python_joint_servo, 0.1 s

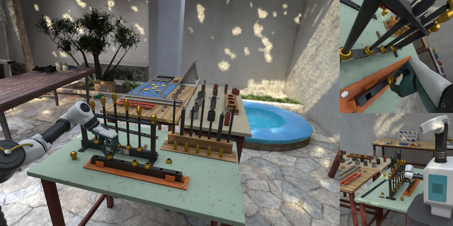R joints -2 47 103 7 -91 61, 370 -554 82, -22 -14 -97, 53 -85 0, 8, tips 16 30 124, 16 60 126, 6 45 62, -10 43 56, -22 42 51. Torso joints 317. Base. Camera -275 -992 585, 90 24 -38, 27 -96 4
arm.servo_j([-0.028, 0.816, 1.792, 0.121, -1.581, 1.061])
arm.gripper.move(0.008)
arm.move_thumb(0.016, 0.030, 0.124)
arm.move_index(0.016, 0.060, 0.126)
arm.move_middle(0.006, 0.045, 0.062)
arm.move_ring(-0.010, 0.043, 0.056)
arm.move_little(-0.022, 0.042, 0.051)
torso.move(0.317)
base.move(0.000, 0.000, 0.000)

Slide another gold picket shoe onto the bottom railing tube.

arm.servo_j([-0.025, 0.813, 1.792, 0.119, -1.582, 1.058])
arm.gripper.move(0.000)
arm.move_thumb(0.017, 0.041, 0.121)
arm.move_index(0.017, 0.049, 0.122)
arm.move_ring(-0.010, 0.044, 0.055)
arm.move_little(-0.021, 0.042, 0.051)
